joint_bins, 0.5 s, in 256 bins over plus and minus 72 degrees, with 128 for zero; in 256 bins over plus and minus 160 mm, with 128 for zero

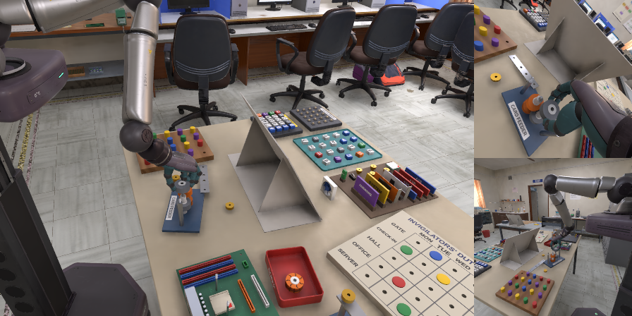R joints -27 83 -36 112 -39 -65 36, 460 25 124, -1 2 -100, 84 54 0, 37, tips 15 20 124, 24 72 126, 6 71 125, -10 43 56, -22 42 51. Torso joints 949. Camera 604 -729 749, 1 82 -57, 100 1 4

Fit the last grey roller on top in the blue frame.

129 131 130 125 130 128 127 57 128 128 128 128 128 128 128 128 128 128 128 128 128 128 128 128
